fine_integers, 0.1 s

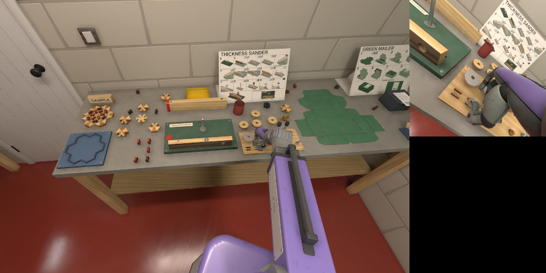R 630 127 50, 0 1 -100, 91 41 0, 14, tips 18 25 104, 17 71 105, 6 36 87, -9 31 79, -18 32 70. Base. Camera 26 196 829, 57 20 -80, 33 -94 0
62990,12698,5017,-16979,-26397,-80,1386,1751,2486,10411,1734,7118,10528,617,3626,8690,-859,3139,7853,-1790,3226,7012,0,0,0

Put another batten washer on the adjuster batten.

63203,11804,3988,-17030,-26415,8,1421,1756,2521,10411,1713,7041,10530,601,3674,8648,-858,3122,7796,-1765,3235,7093,18,-13,-2
